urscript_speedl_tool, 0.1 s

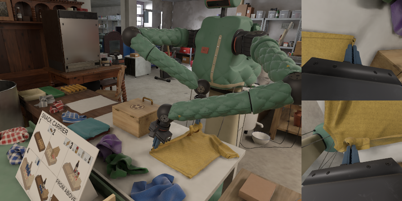R 285 512 1052, 0 100 0, -73 0 -68, 3. L 36 561 870, -21 95 23, -65 -31 70, 2. Camera 616, 1 35 94, 100 -2 0

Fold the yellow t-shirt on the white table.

speedl(in_tool([0.076, 0.000, 0.093, 0.01, -0.02, -0.12]), a=5) # right
rq_move(251) # right
speedl(in_tool([-0.005, -0.044, 0.023, -0.27, 0.00, 0.00]), a=5) # left
rq_move(255) # left
